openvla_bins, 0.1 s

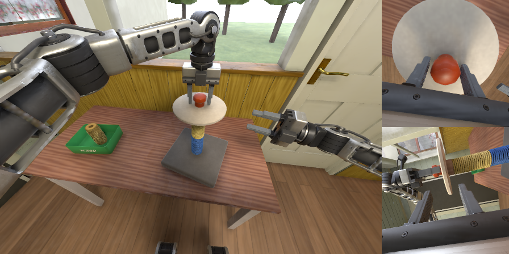R 207 -22 421, -91 -29 30, 0 72 70, 50. L 32 -96 458, 0 72 70, 100 7 -7, 56. Base. Head 3 44. Camera 601, 0 -71 -70

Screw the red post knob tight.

128 128 128 128 128 128 116 128 128 128 128 99 98 129 128 128 128 128 128
